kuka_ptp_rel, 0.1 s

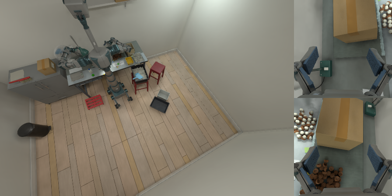R joints 29 49 -33 103 -88 62 -73, 495 -173 1017, 23 75 -62, 94 -2 33, 96. L joints 58 54 -61 89 109 -59 87, 551 205 1052, 19 -72 -67, -87 19 -45, 96. Torso joints 482. Base. Camera -1178 74 2327, 31 -25 -92, -54 -84 5

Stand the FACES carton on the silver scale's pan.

R: PTP_REL {A1 0.58, A2 -1.21, A3 -0.34, A4 -1.05, A5 -0.61, A6 -0.63, A7 1.42}
L: PTP_REL {A1 -0.18, A2 -1.55, A3 -0.71, A4 -0.69, A5 -1.50, A6 1.12, A7 1.79}
